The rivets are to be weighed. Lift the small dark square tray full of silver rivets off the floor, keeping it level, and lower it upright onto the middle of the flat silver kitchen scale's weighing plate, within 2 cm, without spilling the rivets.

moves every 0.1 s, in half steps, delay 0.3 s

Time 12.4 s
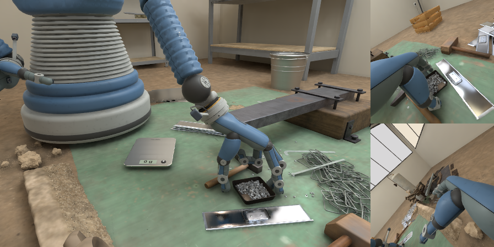C523 R365542431587525458456504411154t526483696i537667699m507668700r478668694e280437467 L541607387501599483400502505114t526486698i541339700m511354699r482436607e472454456

Lt499493500m499500500
Lt499501500
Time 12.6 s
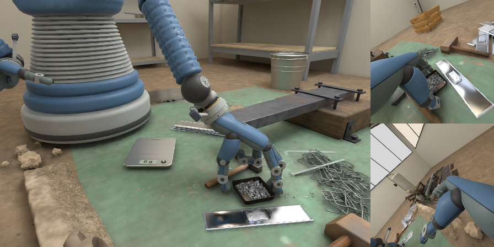C523 R365542431587525458456504411154t526483696i537667699m507668700r478668694e280437467 L541607387501599484400502505112t527484698i541339700m511352699r482436607e470454455

Li500502500m500503500r500500498
Lt500498500i500503501m500505500r500500495
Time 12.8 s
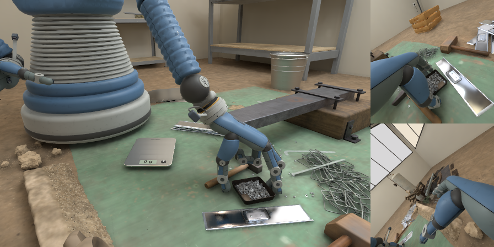C523 R365542431587525458456504411154t526483696i537667699m507668700r478668694e280437467 L540607387501599485400502506110t527481698i541339700m511351699r482436607e470454455

Lt500495500i500504501m500505500
Lr500500495
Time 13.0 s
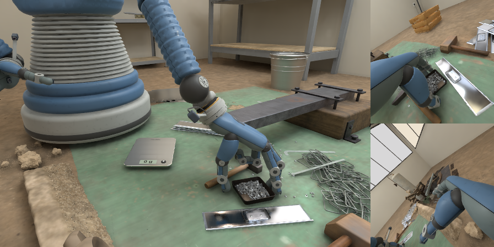C523 R365542431587525458456504411154t526483696i537667699m507668700r478668694e280437467 L540607387501599486400502505110t526480698i541339700m511350699r482436607e471454455

Lr500500495
Lm500504500r500500495
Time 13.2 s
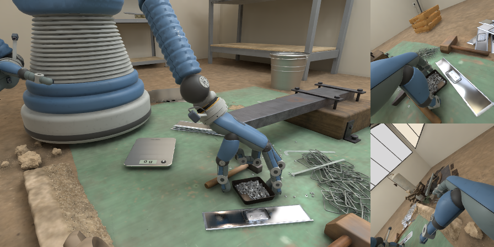C523 R365542431587525458456504411154t526483696i537667699m507668700r478668694e280437467 L540607387501599486400502506109t527481698i541341700m511351699r482436605e472454455

Lr500499495
Lt500494499i500501500r500499496
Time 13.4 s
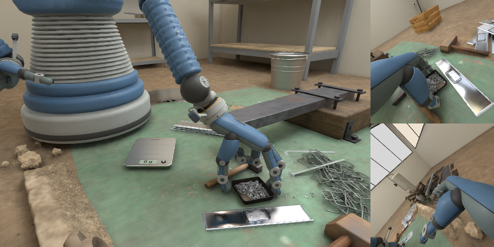C523 R365542431587525458456504411154t526483696i537667699m507668700r478668694e280437467 L540607387501599486400502506107t527481698i541343701m511352699r482435601e472454455

Lr500499496
L495494506i500501500m500504501r500499496
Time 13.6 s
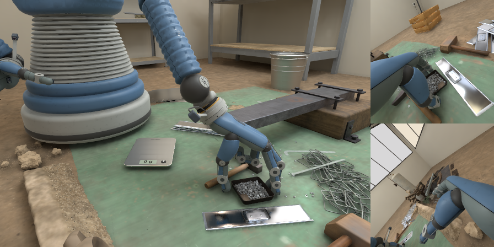C523 R365542431587525458456504411154t526483696i537667699m507668700r478668694e280437467 L540607387501599486400502506107t527480698i541343701m511352699r482435597e472454455

Lt500496500i500502500m500505501r500498497
L496494504500500500500t500496500
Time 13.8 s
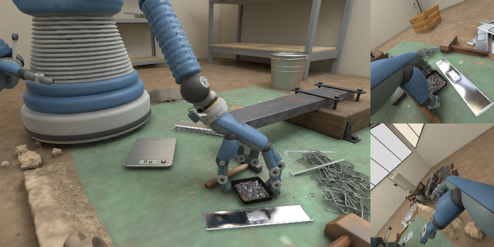C523 R365542431587525458456504411154t526483696i537667699m507668700r478668694e280437467 L540607387501599486400502506104t527478698i541344701m511353699r482434595e472454455

Lt500497500i500503500m499506500r499498499
Lt500497500r499498499
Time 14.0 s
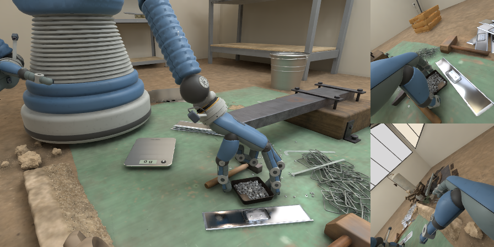C523 R365542431587525458456504411154t526483696i537667699m507668700r478668694e280437467 L540607387501599486400502506103t527477697i541344701m511353699r482434593e471454455

hold
Lt500496500i500502500m500505500
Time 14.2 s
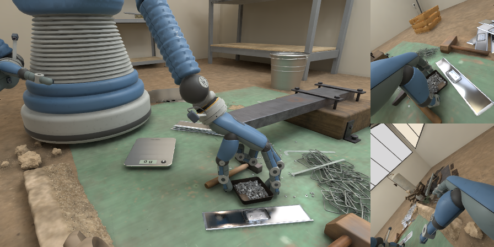C523 R365542431587525458456504411154t526483696i537667699m507668700r478668694e280437467 L540607388502599486400503506099t527475698i541345701m512354700r482433591e469454455

hold
hold
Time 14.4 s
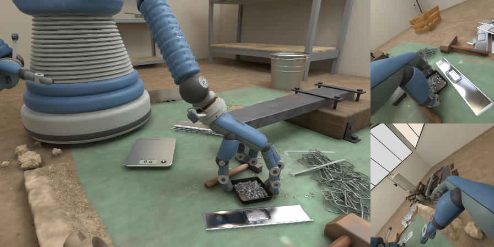C523 R365542431587525458456504411154t526483696i537667699m507668700r478668694e280437467 L540607387502599486400503506097t527474698i541347701m511356699r481431590e470454455

Lt500496500
hold
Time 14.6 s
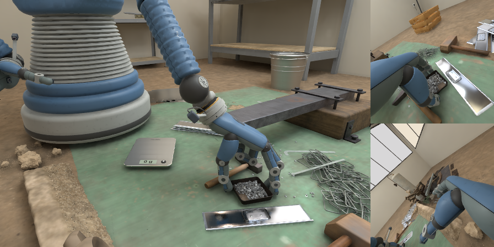C523 R365542431587525458456504411154t526483696i537667699m507668700r478668694e280437467 L540607387502599486400502506096t527474698i541348701m511356699r481431590e470454455

hold
L496486502
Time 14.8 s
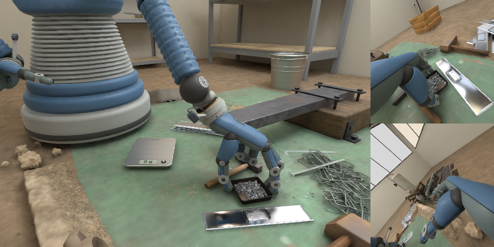C523 R365542431587525458456504411154t526483696i537667699m507668700r478668694e280437467 L540607387502599486400502506096t527474698i541348700m511356699r481431590e470454455

L496476502t500495499i500502500m500505500
L493460502t500495499i500503500m500505500
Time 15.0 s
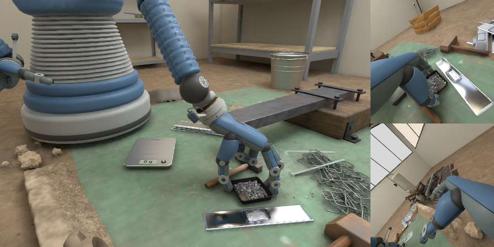C523 R365542431587525458456504411154t526483696i537667699m507668700r478668694e280437467 L540607387501599486400502506096t527474698i541348700m511356699r481431590e470454455

L495440506t500494499
L489430512
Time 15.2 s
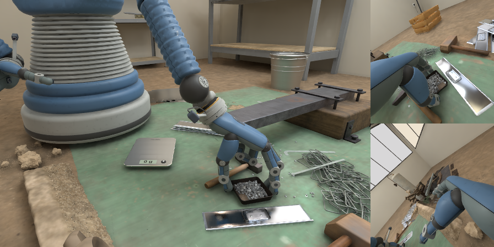C523 R365542431587525458456504411154t526483696i537667699m507668700r478668694e280437467 L540606387501599486400502506095t527474698i541348700m511357700r481431590e466454454

L482432516m500505500
L480442519
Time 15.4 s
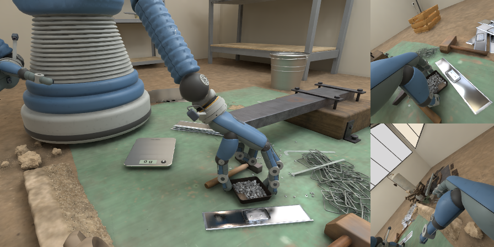C523 R365542431587525458455504411154t526483696i537667699m507668700r478668694e280437467 L540604387500599485400501506095t527474697i541349700m511358700r481431590e457453449

L485462513
hold
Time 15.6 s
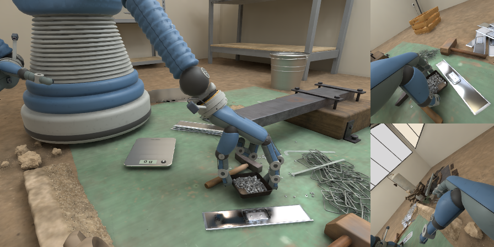C523 R365542431587525458456504411154t526483696i537667699m507668700r478668694e280437467 L539599388500599485400501507095t527474697i541349700m511358700r481431590e449448441

hold
L500494500
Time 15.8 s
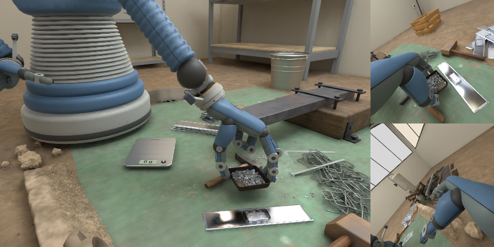C523 R365542431587524458456504410154t526483696i537667699m507668700r478668694e280437467 L537596389501599485400502506094t527474697i541349700m511358700r481431590e446446439

hold
hold
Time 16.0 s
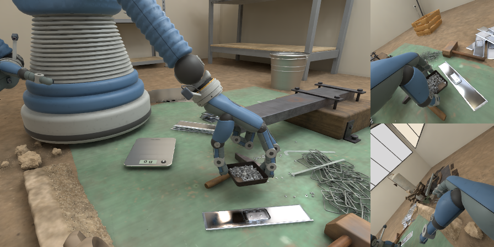C523 R365542431587525458456504410154t526483696i537667699m507668700r478668694e280437467 L537594390501599485400502506094t527474697i541349700m511358700r481431590e443444436

hold
hold
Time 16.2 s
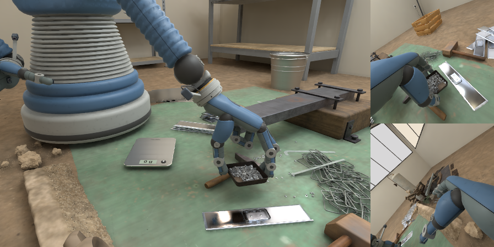C523 R365542431587525458456504411154t526483696i537667699m507668700r478668694e280437467 L536594390501599486400502506094t527474697i541349700m511358700r481431590e444444436

Le498512514
hold
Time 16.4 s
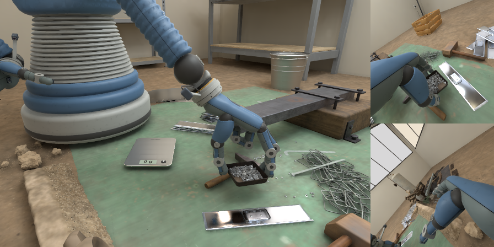C523 R365542431587525458455504411154t526483696i537667699m507668700r478668694e280437467 L536594390501599486400502506094t527474697i541349700m511358700r481431590e443444436

hold
Le494516519
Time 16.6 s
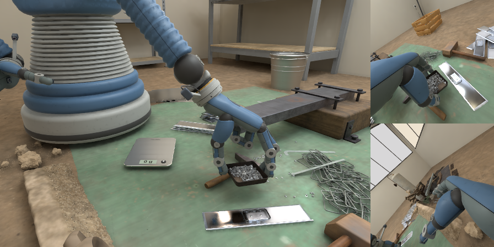C523 R365542431587525458455504411154t526483696i537667699m507668700r478668694e280437467 L536594390501599486400502506094t527474697i541349700m511358700r481431590e443444436

hold
Le490520523
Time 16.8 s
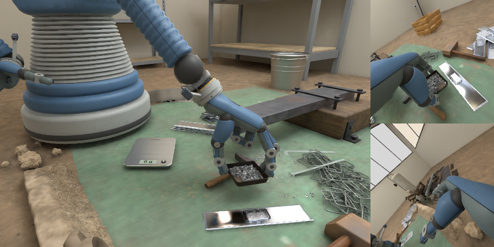C523 R365542431587525458455504411154t526483696i537667699m507668700r478668694e280437467 L537594390501599486400502506094t527474697i541349700m511358700r481431590e443444437

hold
L493492505
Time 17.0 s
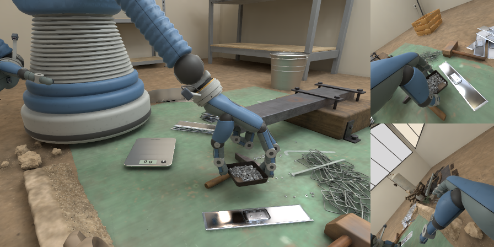C523 R365542431587525458456504411154t526483696i537667699m507668700r478668694e280437467 L537594390501599486400502506094t527474697i541349700m511358700r481431590e443444437

L482490508e474508511
L464484516500500497500e455496499
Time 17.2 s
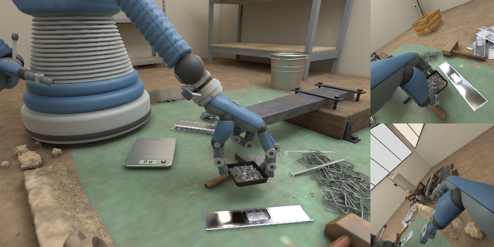C523 R365542431587525458456504411154t526483696i537667699m507668700r478668694e280437467 L537594390501599486400502506094t527474697i541349700m511358700r481431590e442445438

L440482524e436484487
L419476537e422464472
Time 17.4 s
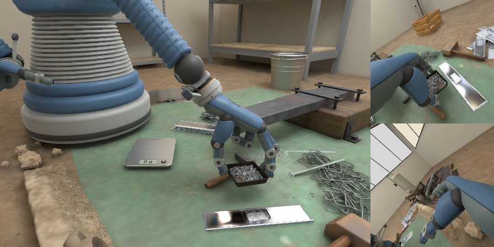C523 R365542431587525458456504411154t526483696i537667699m507668700r478668694e280437467 L536594390501599486400502506094t527474697i541349700m511358700r481431590e441446439

L400476552e415452462
L388478568503500500500e415446462
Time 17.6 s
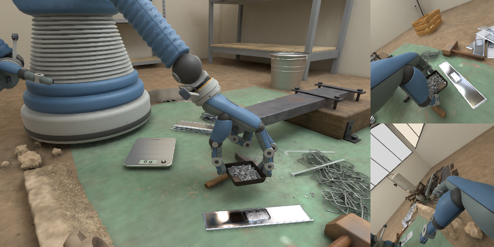C523 R365542431587525458456504411154t526483696i537667699m507668700r478668694e280437467 L534593390501599486400502506094t527474697i541349700m511358700r481431590e439446439

L381480578e415450471
L382482587e412458487
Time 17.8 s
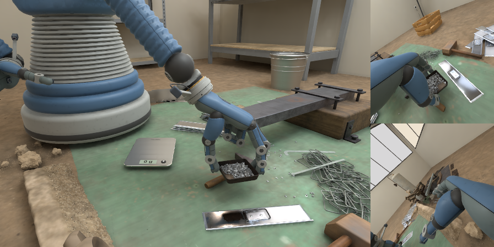C523 R365542431587525458456504411154t526483696i537667699m507668700r478668694e280437467 L529592392502599485400503506094t527474697i541349700m511358700r481431590e433443436

L385484592504500501500e411468499
L389488594t501493499i500503500e410476512
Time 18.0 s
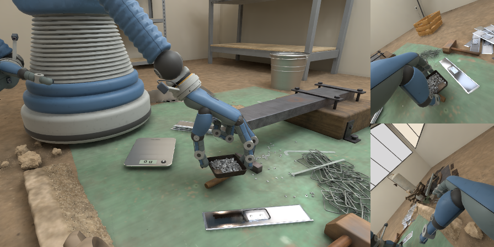C523 R365542431587524458456504411154t526483696i537667699m507668700r478668694e280437467 L521591397502599485400503506094t527474697i541349700m511358700r481431590e427439433

L391492595504500501500e421480515
L395496599e444476505
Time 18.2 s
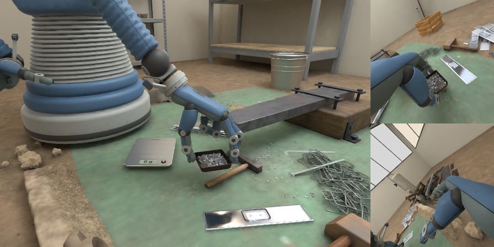C523 R365542431587524458456504410154t526483696i537667699m507668700r478668694e280437467 L512589403503599486400504506094t527474697i541349700m511358700r481431590e420435431

L395500602503498500500e471472490
L398504602503498500500e499474477
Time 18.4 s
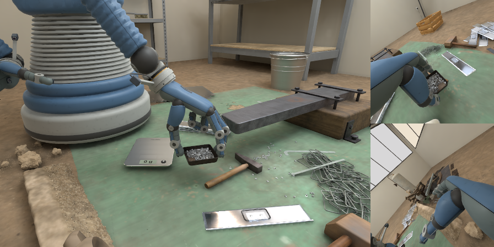C523 R365542431587524458456504411154t526483696i537667699m507668700r478668694e280437467 L503588410503599486400504506094t527474697i541349700m511358700r481431590e412432432

L398512605e509482478
L399518603e518496487
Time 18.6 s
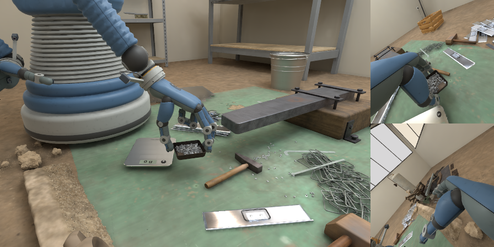C523 R365542431587524458455504411154t526483696i537667699m507668700r478668694e280437467 L492588420503599487400504506094t527474697i541349700m511358700r481431590e405430433

L401526602503500503500e510512504
L409534596e519524512
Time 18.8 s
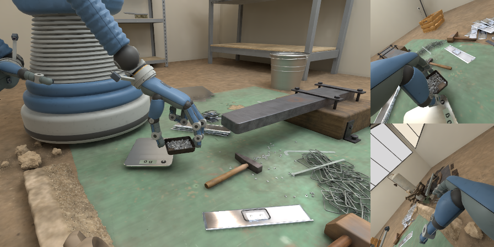C523 R365542431587524458456504411154t526483696i537667699m507668700r478668694e280437467 L485588428504599487400505506094t527474697i541349700m511358700r481431590e405428431

L421542582e518534522
L440546565
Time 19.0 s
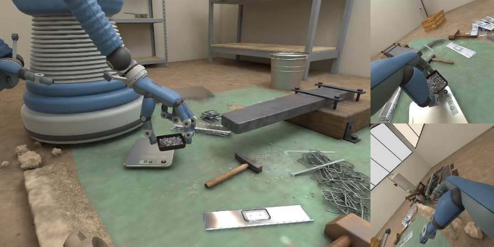C523 R365542431587525458456504411154t526483696i537667699m507668700r478668694e280437467 L479589434505599487400505506094t527474697i541349700m511358700r481431590e405428431

L456542544
L473536529
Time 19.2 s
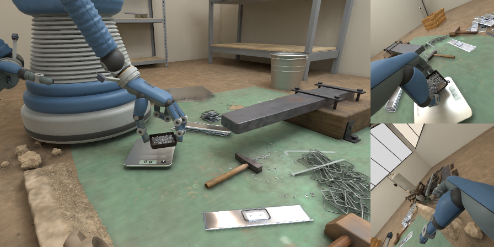C523 R365542431587525458455504411154t526483696i537667699m507668700r478668694e280437467 L471592442505599488400506506094t527474697i541349700m511358700r481431590e406429432

L481528518
L489518509
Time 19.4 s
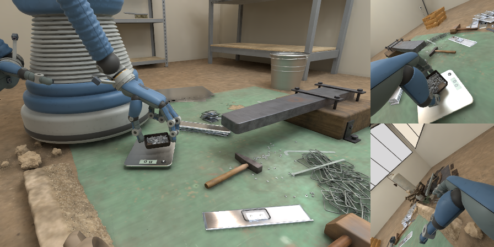C523 R365542431587525458456504411154t526483696i537667699m507668700r478668694e280437467 L465595448505599488400506506094t527474697i541349700m511358700r481431590e407432434

L493510505
hold
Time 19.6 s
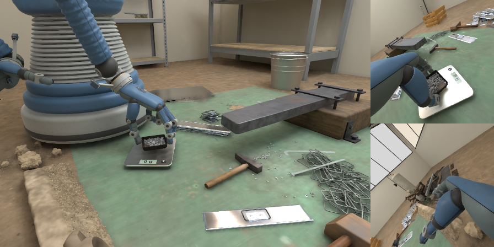C523 R365542431587525458456504411154t526483696i537667699m507668700r478668694e280437467 L463599451504599488400505506094t527474697i541349700m511358700r481431590e407435437

hold
hold
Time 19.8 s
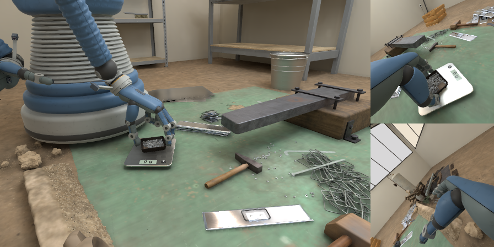C523 R365542431587525458456504411154t526483696i537667699m507668700r478668694e280437467 L462601451504599488400505506094t527474697i541349700m511358700r481431590e408437438

hold
hold
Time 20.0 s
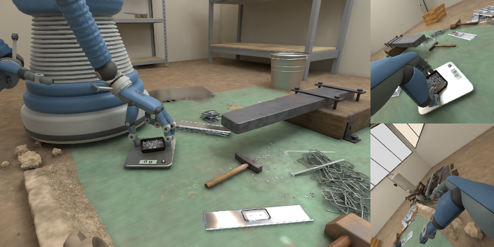C523 R365542431587525458456504411154t526483696i537667699m507668700r478668694e280437467 L461602452504599488400504506094t527474697i541349700m511358700r481431590e408437438

L501498499
L500500497
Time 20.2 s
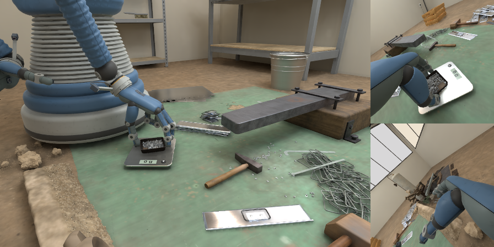C523 R365542431587525458456504411154t526483696i537667699m507668700r478668694e280437467 L461602452503599488400504506094t527474697i541349700m511358700r481431590e408437438

hold
hold
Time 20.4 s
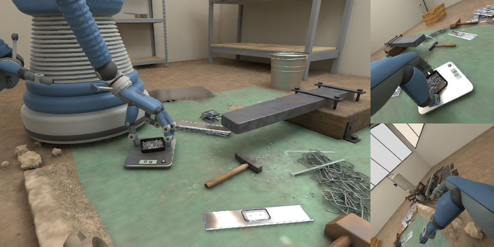C523 R365542431587525458456504411154t526483696i537667699m507668700r478668694e280437467 L461602452503599488400504506094t527474697i541349700m511358700r481431590e408437438

hold
Lt501494500
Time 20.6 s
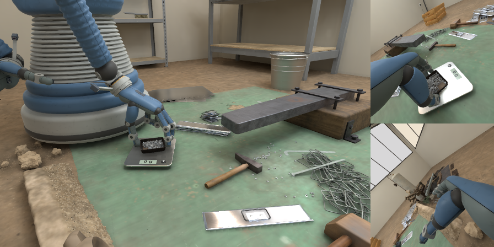C523 R365542431587525458456504411154t526483696i537667699m507668700r478668694e280437467 L461602452503599488400504506094t527474697i541349700m511358700r481431590e408437438

Lt500498500i500501500m500502500
Lt500501500i500499500m500499500
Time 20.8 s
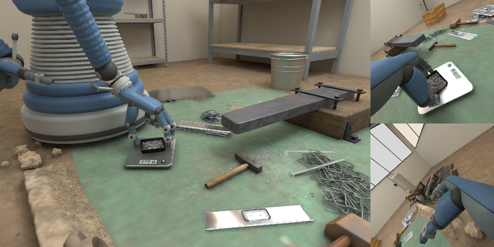C523 R365542431587525458456504411154t526483696i537667699m507668700r478668694e280437467 L461602451503599489400504506094t527474697i541349700m511358700r481431590e408437438

Lt500502500i500498500m500498500
Lt500503500i500497500m500497500
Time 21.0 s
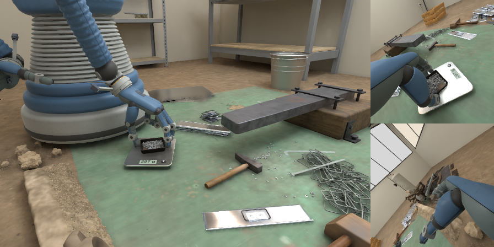C523 R365542431587525458456504411154t526483696i537667699m507668700r478668694e280437467 L461602451503599489400504506094t527474697i541349700m511358700r481431590e408437438

Lt500505500i500496500m500496500
Lt500521501i500490500m500490500r500502506
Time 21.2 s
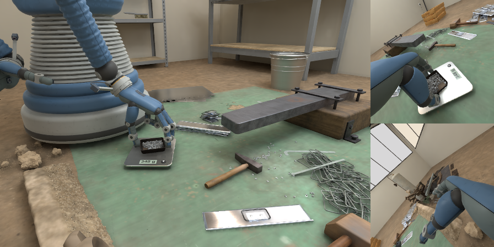C523 R365542431587525458456504411154t526483696i537667699m507668700r478668694e280437467 L461602451503599489400504506096t526474697i541348700m511357700r481431590e408437438

Lt501533500i500489499m500486500r501504510
Lt501534499m500491500r501504511
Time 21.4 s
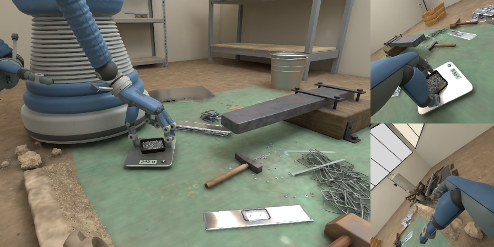C523 R365542431587525458456504411154t526483696i537667699m507668700r478668694e280437467 L461602451503599489400504506098t526475697i541347700m511356700r481431590e408437438

Lt500523498i500498500m500498500r500501508
Lt500503500i500502501r500501506
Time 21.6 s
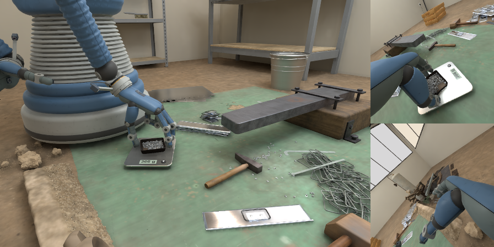C523 R365542431587525458456504411154t526483696i537667699m507668700r478668694e280437467 L461602451503599489400504506108t526480698i541341700m511351700r481431592e408437438

L500496500500500500500t499494501i500504501
Lt500492501i500506500r500500502
